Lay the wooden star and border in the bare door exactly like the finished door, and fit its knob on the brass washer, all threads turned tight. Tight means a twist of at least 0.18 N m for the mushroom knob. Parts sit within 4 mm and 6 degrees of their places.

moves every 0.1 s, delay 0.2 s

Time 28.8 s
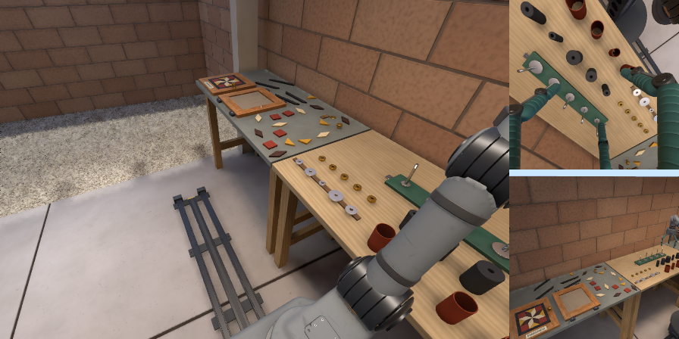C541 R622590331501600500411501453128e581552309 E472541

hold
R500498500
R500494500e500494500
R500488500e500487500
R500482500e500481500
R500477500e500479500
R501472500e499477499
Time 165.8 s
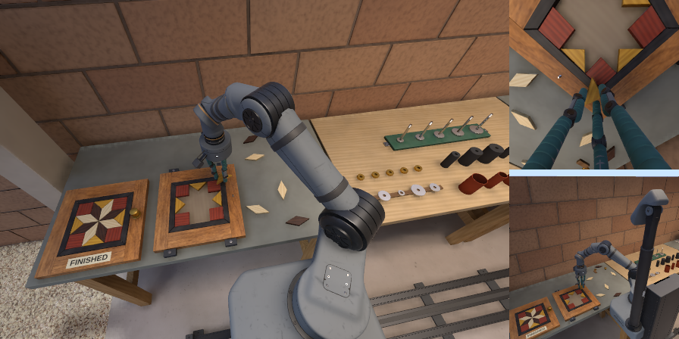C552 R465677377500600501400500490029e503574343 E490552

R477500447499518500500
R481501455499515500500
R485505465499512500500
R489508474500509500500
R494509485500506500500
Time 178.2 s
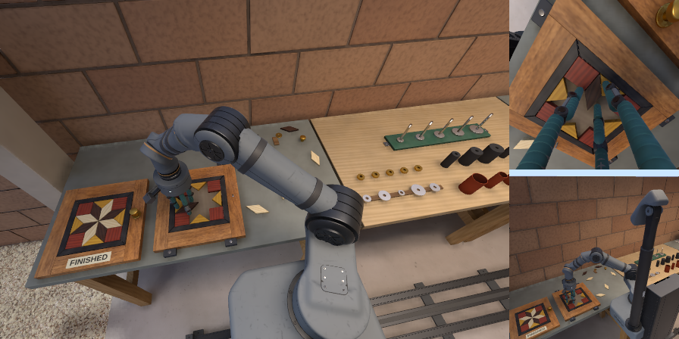C552 R435683351498600500400498496048e482580331 E490552

R527489506
R540493510
R550497512
R557500513500501499500
R562500514
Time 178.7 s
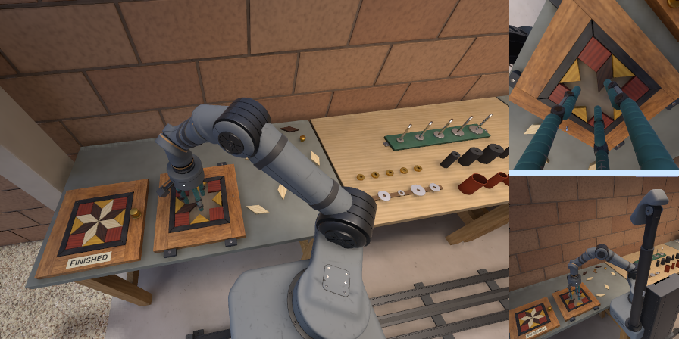C552 R448678354498600501400498496056e492575331 E490552

R564499515
R564499515499501500500
R564500515
R564500515
R563500514
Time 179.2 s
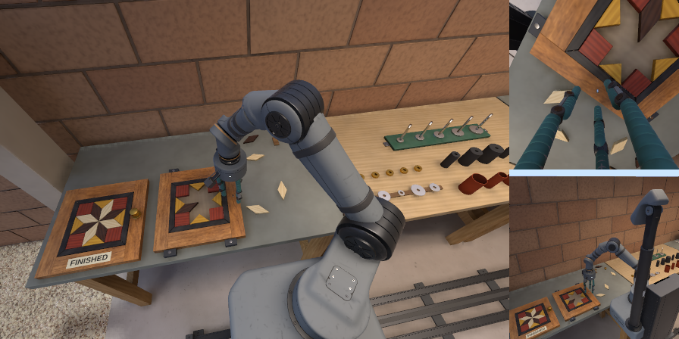C552 R482678362498600501400498497056e514567332 E490552

R562500514
R557500513500501499500e535498502
R549500512e531500500
R537503509
R527505506
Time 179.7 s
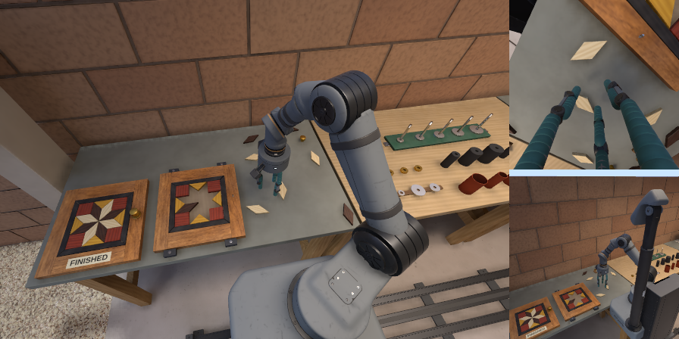C552 R515678369498600500400498498056e536563334 E490552

R517507504
R509507502
R503505501
hold
hold
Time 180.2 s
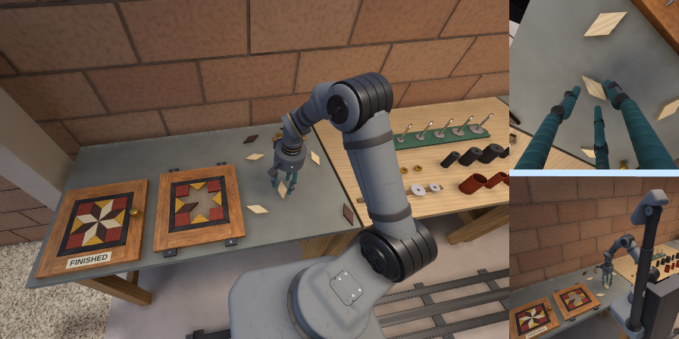C552 R526681372499600500400499498056e543564336 E490552

hold
hold
R500507500
R500514500
R499515500500501500500
R499511500
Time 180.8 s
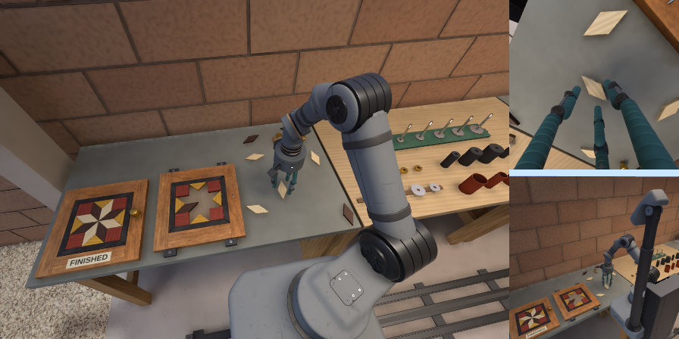C552 R526682372499600500400499498056e543565337 E490552

R500506500
R500504500
R500502500
hold
hold
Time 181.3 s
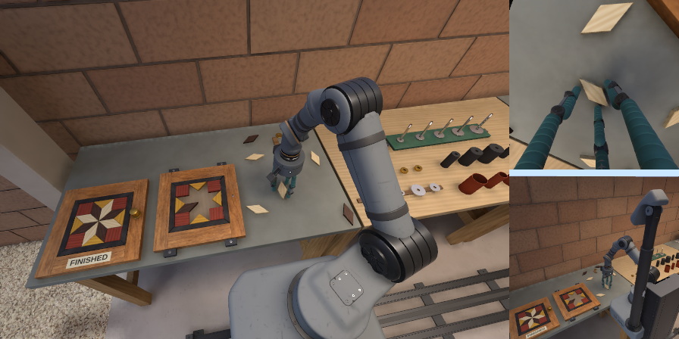C552 R525687372499600500400499499056e542568339 E490552

R500500500500500500481
hold
R500500500
hold
hold
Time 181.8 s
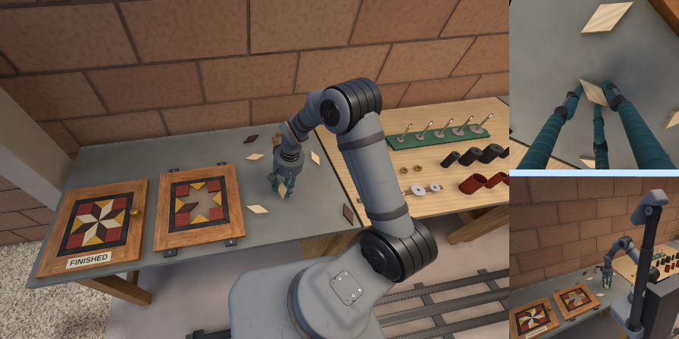C552 R525688372499600500400499499045e542568339 E490552

R500500500500500500493
hold
hold
R500494500
R499487500
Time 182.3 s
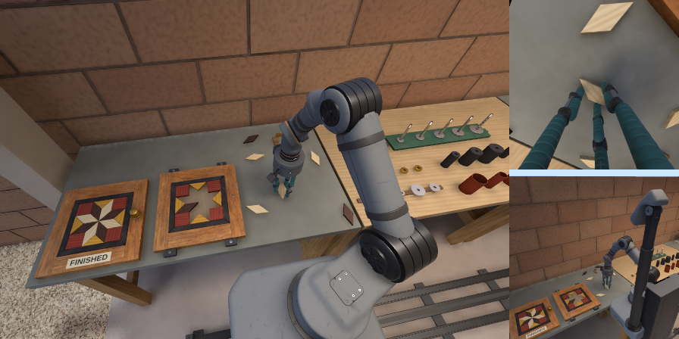C552 R525688372499600500400499499041e542568339 E490552

R493480498
R485477495500501499500
R470480490501503499500
R457486485501504500500
R447493482502504500500
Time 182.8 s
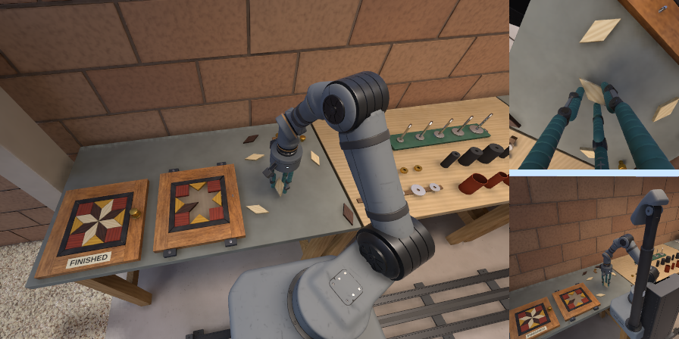C552 R521679370499600501400499500041e541564335 E490552

R442498482502504500500
R440501481502504500500
R440501480501505500500e463509491
R439500480502505500500
R440500480502505501500
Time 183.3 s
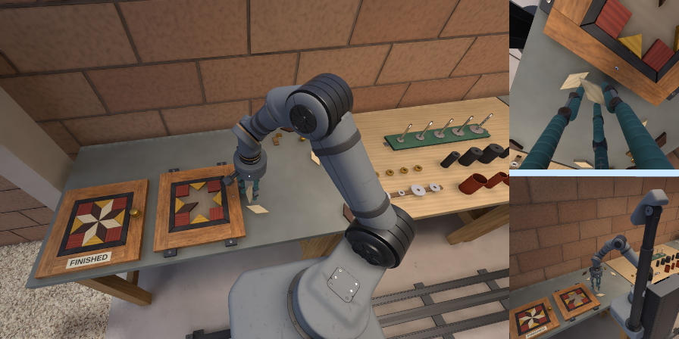C552 R491676361500600504400500508041e524562330 E490552

R440501481502504501500
R441500481502504501500
R447500482502504500500
R454501485502504501500
R464503488502503501500
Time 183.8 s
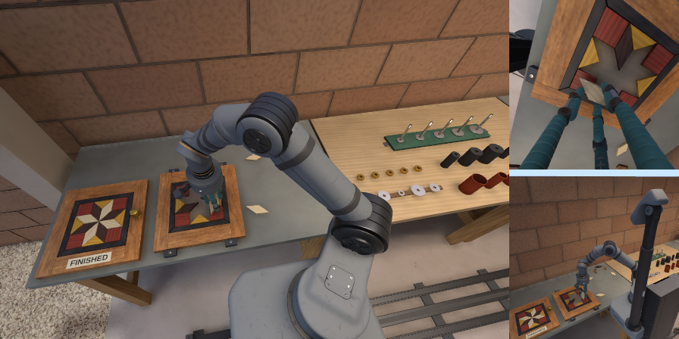C552 R459676350501600508401499517041e503568325 E490552

R474505492501502501500
R484507495
R492507498500501501500
R498504499
hold
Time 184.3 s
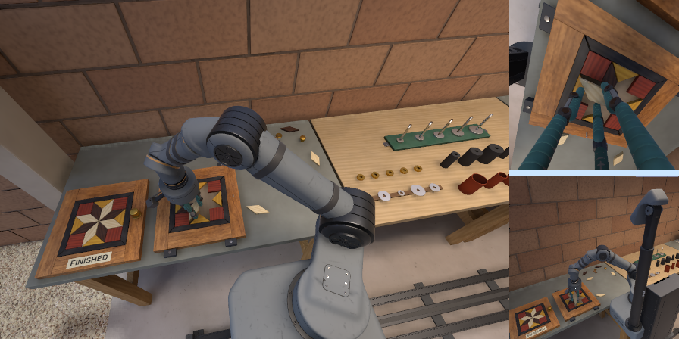C552 R444679345501600509402499521041e490574323 E490552

hold
hold
hold
R500502500
R500504500500499500500
R500505500
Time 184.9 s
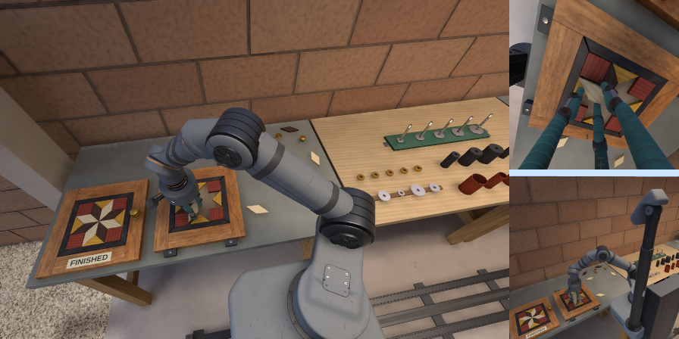C552 R443680345500600509402498521041e489574323 E490552

R500506500
hold
R499502500499500500500
R500502500496500501500
R500503501494500501500
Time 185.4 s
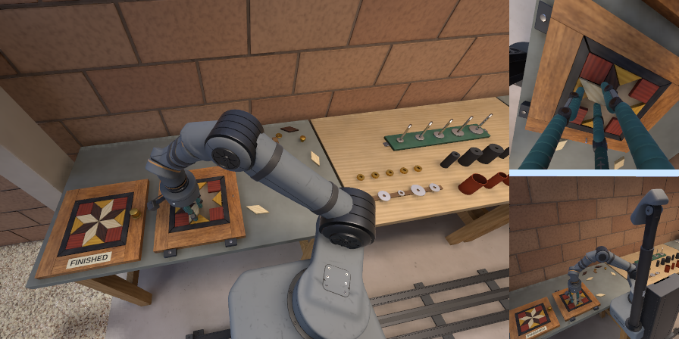C552 R443682345500600509402498520041e488576323 E490552

R500503501494500502500
R499503499496500502500
R500502499498500501500
R500501499499500500500
hold
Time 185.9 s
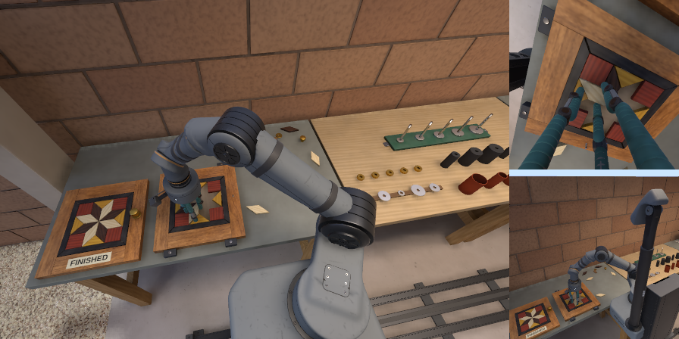C552 R443683345498600501402498521041e489577326 E490552

hold
R500500500500500500510
R500500500500500500508
hold
hold
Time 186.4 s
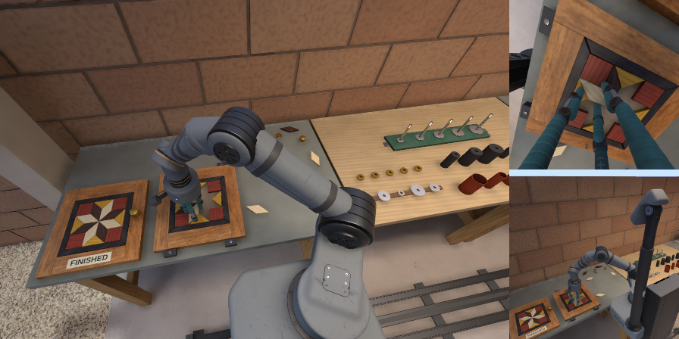C552 R443683345498600500402498521044e489577327 E490552

R500497500500500500507
R501492500
R508488500
R520488500500499500500
R533491500500498500500
